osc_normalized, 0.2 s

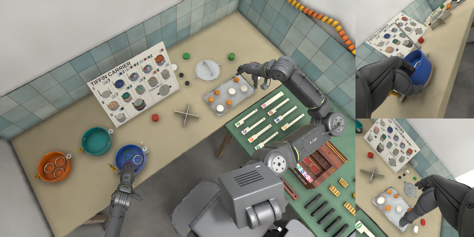R 349 -469 1116, 0 0 -100, 100 0 0, 81, tips 13 -10 103, 18 89 104, 3 90 105, -11 90 102, -24 88 86. L 467 153 837, 17 -18 -97, -69 68 -25, 25, tips 13 -20 104, 18 -59 105, 3 -57 105, -11 -58 102, -23 -59 92. Base. Camera 179 134 2026, 26 -27 -93, -71 -70 0

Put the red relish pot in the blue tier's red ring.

[0.000, 0.000, 0.000, 0.000, 0.000, 0.000, -1.00, 0.000, 0.000, 0.000, 0.000, 0.000, 0.000, 0.000, 0.000, 0.000, 0.000, 0.000, 0.000, 0.000, 0.000, 0.000, -0.003, -0.004, 0.054, 0.000, 0.000, 0.000, 0.38, 0.000, 0.000, 0.000, 0.000, 0.000, 0.000, 0.000, 0.000, 0.000, 0.000, 0.000, 0.000, 0.000, 0.000, 0.000, 0.000, 0.000, 0.000]
